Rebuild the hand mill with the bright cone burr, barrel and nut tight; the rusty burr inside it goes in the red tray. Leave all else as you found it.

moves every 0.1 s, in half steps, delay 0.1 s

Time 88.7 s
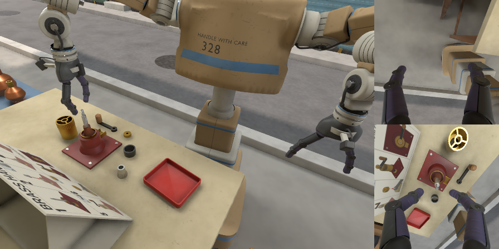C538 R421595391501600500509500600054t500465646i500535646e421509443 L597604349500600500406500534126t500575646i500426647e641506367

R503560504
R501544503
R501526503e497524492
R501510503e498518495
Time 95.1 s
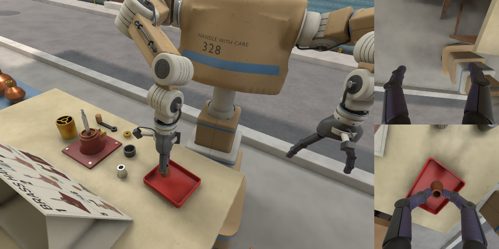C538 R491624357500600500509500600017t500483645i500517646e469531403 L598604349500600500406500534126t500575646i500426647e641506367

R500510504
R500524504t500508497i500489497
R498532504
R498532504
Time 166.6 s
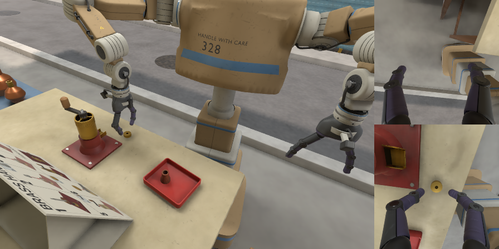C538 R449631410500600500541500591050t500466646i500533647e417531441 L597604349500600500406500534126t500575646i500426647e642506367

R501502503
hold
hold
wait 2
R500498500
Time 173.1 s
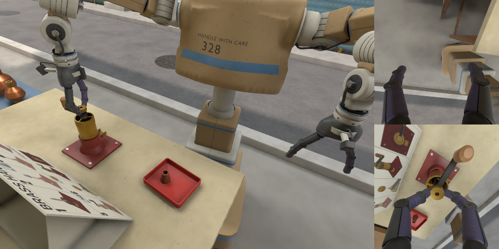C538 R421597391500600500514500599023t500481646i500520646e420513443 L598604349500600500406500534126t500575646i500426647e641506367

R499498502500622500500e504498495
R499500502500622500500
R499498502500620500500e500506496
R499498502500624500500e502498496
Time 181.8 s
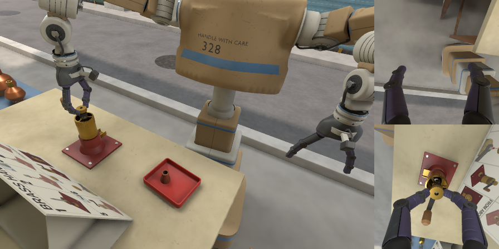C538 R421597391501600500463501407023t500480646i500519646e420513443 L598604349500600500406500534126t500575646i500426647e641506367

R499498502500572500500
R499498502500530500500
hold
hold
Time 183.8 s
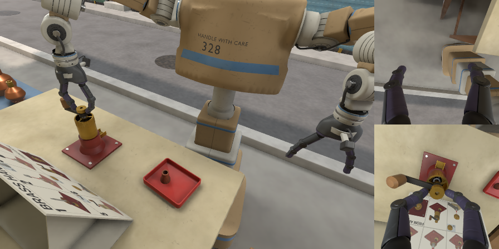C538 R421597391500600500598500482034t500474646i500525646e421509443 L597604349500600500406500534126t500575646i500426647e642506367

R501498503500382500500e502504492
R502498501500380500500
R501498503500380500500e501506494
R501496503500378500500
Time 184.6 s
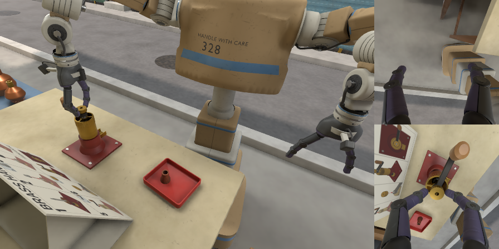C538 R421597391500600500501500600034t500474646i500525646e422509443 L597604349500600500406500534126t500575646i500426647e642506367

R499498502500382500500
R501498503500382500500e500506496
R502496501498382499500
R501498503500382500500e502502496
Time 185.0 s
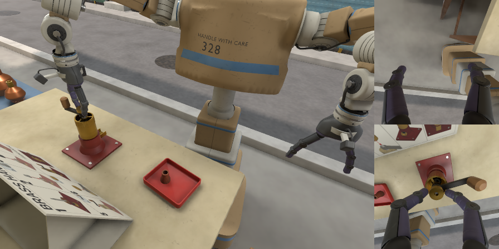C538 R421597391500600500425500566034t500474646i500525646e421509443 L597604349500600500406500534126t500575646i500426647e642506367

R501496503500380500500
R501498503500386500500
R502496501500430500500
R501496503500472500500
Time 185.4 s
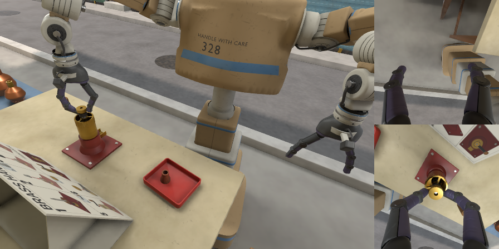C538 R421597391500600500400500491034t500474646i500525646e422508443 L597604349500600500406500534126t500575646i500426647e642506367

hold
R501498503
Rt500506500i500495500
hold
Rt500506500
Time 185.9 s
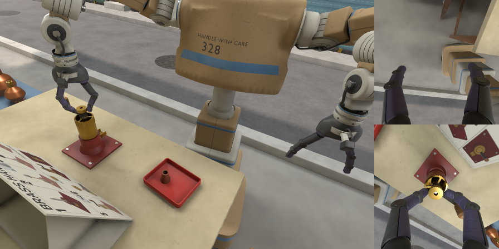C538 R421597391500600500401500486033t500475646i500525646e422508443 L597604349500600500406500534126t500575646i500426647e642506367

Rt500500499i500495500
R501498503t500505498i500496499
Rt500511496i500488496
Rt500517494i500481492
Rt500513496i500485495
R501498503500508500500t500508498i500492497
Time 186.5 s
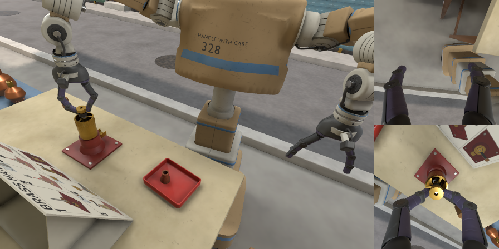C538 R421597391500600500401500486024t500479646i500520646e422508443 L597604349500600500406500534126t500575646i500426647e642506367

R501498503500548500500
R501496503500594500500i500491497
R499498502500620500500t500508497i500489496
R499498502500624500500t500510497i500487496
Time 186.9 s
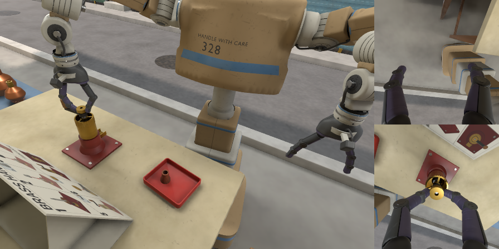C538 R421597391500600500400500508024t500479646i500520646e421509443 L598604349500600500406500534126t500575646i500426647e642506367

R501498503499624502500t500512496i500485495
R501498503499626502500t500513495i500483494
R501496503500626500500t500514495i500480493e500506496
R501498503500624500500t500515494i500478491e505496494
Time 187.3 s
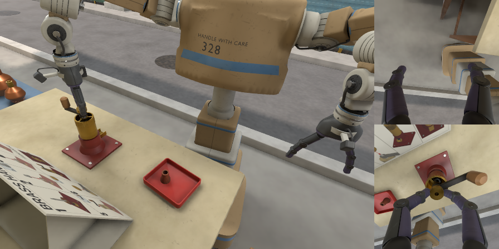C538 R421597391500600500444500583024t500480646i500520646e420513443 L598604349500600500406500534126t500575646i500426647e642506367

R501498503500622500500
R501496503500624500500e503500495
R501496503500624500500
R502496501500622500500e505496494
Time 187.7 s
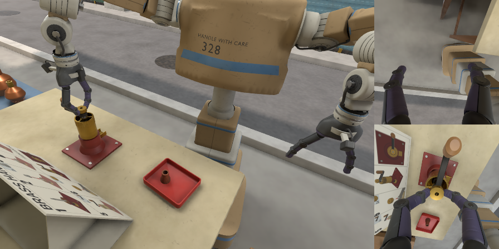C538 R421597391500600500540500592023t500480646i500520646e420513443 L597604349500600500406500534126t500575646i500426647e642506367

R502498501500624500500
R502496501500624500500e505496494
R502496501500624500500
R502496501500624500500e503500495
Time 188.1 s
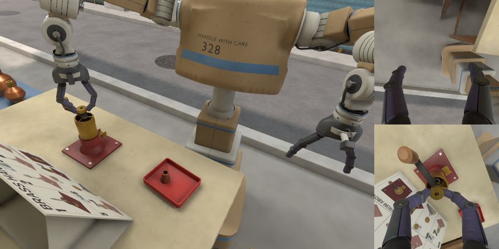C538 R421597391500600500596500527023t500481646i500520646e420513443 L597604349500600500406500534126t500575646i500426647e642507367

R502498501500624500500e503500495
R502496501500624500500
R500496500500624500500e504496497
R500498500498624499500
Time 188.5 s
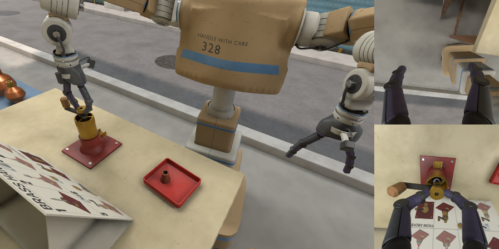C538 R421597391500600500582500442023t500480646i500520646e420513443 L597604349500600500406500534126t500575646i500426647e642506367

R500496500499626502500e502500496
R500496500500624500500e503500495
R500496500500624500500
R499496502500624500500e504496497
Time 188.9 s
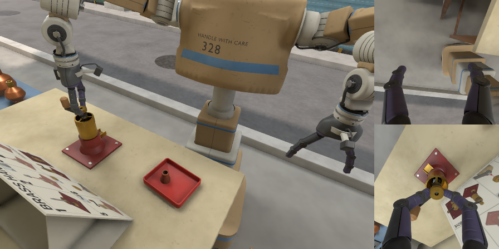C538 R421597391500600500517500401023t500480646i500520646e420513443 L598604349500600500406500534126t500575646i500426647e641506367

R499498502500624500500
R499496502499614502500
R499496502497574501500
R499498502498530499500
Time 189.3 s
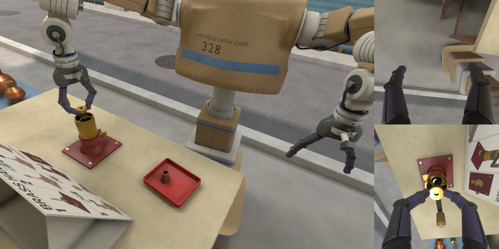C538 R421597391500600500427500431023t500480646i500519646e419514443 L598604349500600500406500534126t500575646i500426647e642506367

hold
hold
Rt500512496i500484494
R501496503499496502500t500504499i500495499
R501496503499482502500t500499500i500501500
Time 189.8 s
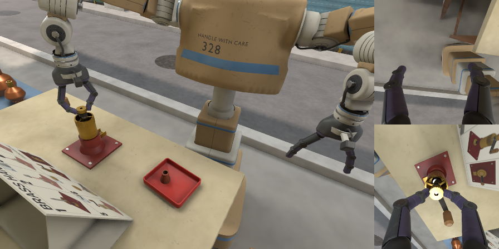C538 R421597391501600500419500442023t500479646i500519646e419515443 L598604349500600500406500534126t500575646i500426647e642506367

R501498503500464500500t500497500i500503500e507490495
R501498503500430500500t500496500i500504500
R501498503500398500500
R501496503500382500500
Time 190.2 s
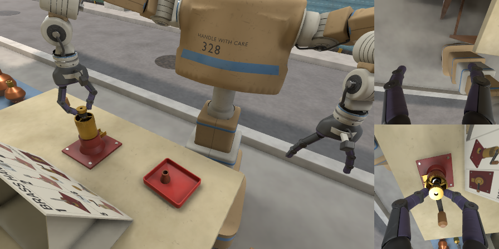C538 R421597391500600500437500422030t500476646i500522646e420513443 L597604349500600500406500534126t500575646i500426647e642506367

R501498503500380500500e511484492
R501498503500380500500i500501500
R501496503500378500500i500501500
R503496504500378500500
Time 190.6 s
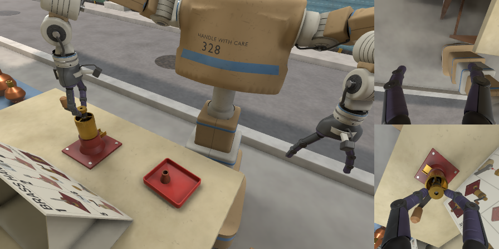C538 R421597391500600500518500402033t500474646i500524646e421510443 L597604349500600500406500534126t500575646i500426647e642506367

R502496501500382500500i500501500
R501498503499382502500e500506496
R501498503499382502500
R501498503500380500500e500506496
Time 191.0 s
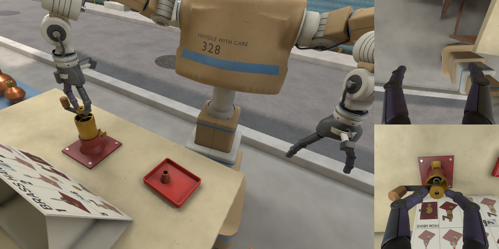C538 R421597391500600500587500451034t500474646i500525646e422509443 L598604349500600500406500534126t500575646i500426647e642506367

R502496501500380500500
R501498503500382500500e501504494
R501498503500380500500
R501498503500380500500
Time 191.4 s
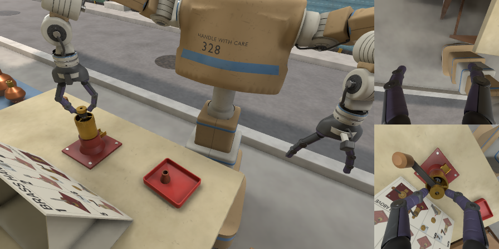C538 R421597391500600500594500535034t500474646i500525646e421509443 L597604349500600500406500534126t500575646i500426647e642506367

R501496503499380502500e503502495
R503496504499378502500
R501498503500382500500e500506496
R502498501500380500500
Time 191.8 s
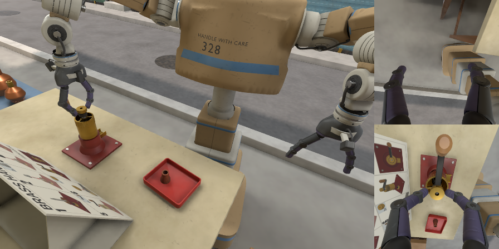C538 R421597391500600500534500594034t500474646i500525646e421509443 L597604349500600500406500534126t500575646i500426647e642506367

R501498503500382500500e501504494
R501496503500380500500
R501496503500378500500e500506496
R501496503500380500500
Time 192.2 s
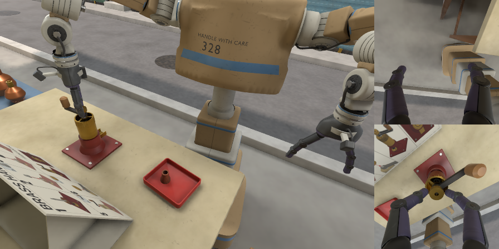C538 R421597391500600500451500587034t500474646i500525646e421509443 L597604349500600500406500534126t500575646i500426647e642506367

R501498503500380500500e502502496
R502498501498380499500
R501498503500386500500
R501496503500426500500
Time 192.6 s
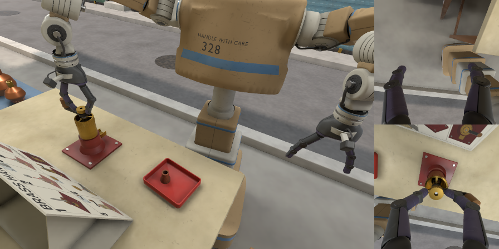C538 R421597391500600500402500519034t500474646i500525646e421509443 L597604349500600500406500534126t500575646i500426647e642506367

R502496501500472500500
hold
hold
Rt500506499i500496500
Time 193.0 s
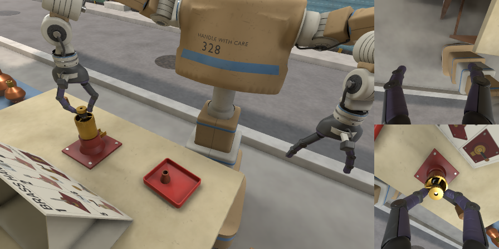C538 R421597391500600500401500486034t500474646i500525646e422508442 L597604349500600500406500534126t500575646i500426647e642506367

hold
Rt500505500i500496500
Rt500499500i500496500
Ri500496500
Rt500504499i500497499
Rt500511497i500489496
R503498504t500517495i500482493
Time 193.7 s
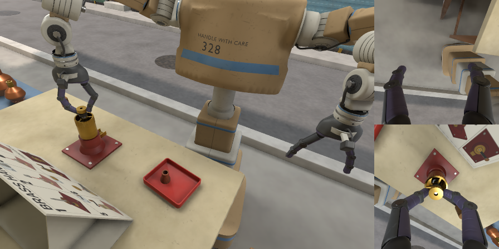C538 R421597391500600500401500487026t500477646i500520646e422508442 L597604349500600500406500534126t500575646i500426647e642506367

R501498503500508500500t500517494i500479492
R501498503500550500500t500517494
R501498503500594500500i500478492
R501498503500616500500
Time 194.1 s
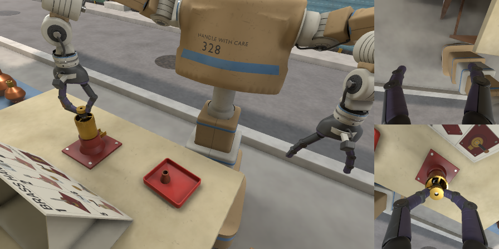C538 R421597391500600500401500510023t500480646i500520646e422509442 L598604349500600500406500534126t500575646i500426647e642506367

R501498503500622500500i500478491
R501498503500624500500
R501498503499626502500
R501498503500624500500e502502496
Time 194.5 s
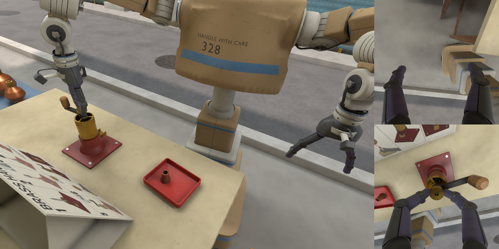C538 R421597391500600500444500583023t500480646i500520646e420512443 L597604349500600500406500534126t500575646i500426647e642506367

R501496503500624500500
R501496503500624500500e503500495
R501498503500624500500e503498495
R502498501500622500500
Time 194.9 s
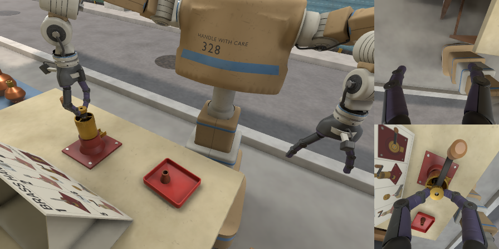C538 R421597391500600500520500598023t500480646i500520646e419513443 L597604349500600500406500534126t500575646i500426647e642506367

R502498501500622500500e503502493
R502496501500622500500
R502496501500624500500e505496494
R502498501500622500500
